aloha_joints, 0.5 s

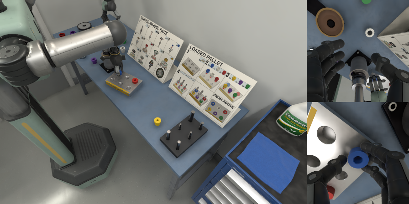R joints 92 -3 -115 87 -65 3 109, 463 66 850, 0 0 -100, 34 94 0, 40, tips 0 -29 144, 23 14 147, 0 28 146, -23 12 146. L joints 126 46 -134 94 -73 23 -89, 553 365 1036, -1 0 -100, 76 -65 -1, 49, tips 0 34 145, 23 -32 147, 0 -32 147, -23 -32 147. Torso joints 763. Base. Camera 261 -848 1667, 28 55 -78, 89 -45 0
[2.195, 0.811, -2.333, 1.638, -1.268, 0.398, -1.548, 0.39, 0.000, 0.034, 0.145, 0.023, -0.032, 0.147, 0.000, -0.032, 0.147, -0.023, -0.032, 0.147, 1.606, -0.050, -2.002, 1.512, -1.139, 0.059, 1.911, 0.32, 0.000, -0.029, 0.144, 0.023, 0.014, 0.147, 0.000, 0.028, 0.146, -0.023, 0.012, 0.146, 0.763, 0.000, 0.000, 0.000]

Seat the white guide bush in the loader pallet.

[1.989, 0.776, -2.254, 1.569, -1.187, 0.295, -1.175, 0.39, 0.000, 0.035, 0.145, 0.023, -0.033, 0.147, 0.000, -0.033, 0.147, -0.023, -0.033, 0.147, 1.652, -0.025, -1.965, 1.561, -1.174, 0.085, 1.920, 0.44, 0.000, -0.037, 0.145, 0.023, 0.033, 0.146, 0.000, 0.036, 0.146, -0.023, 0.033, 0.146, 0.763, 0.000, 0.000, 0.000]
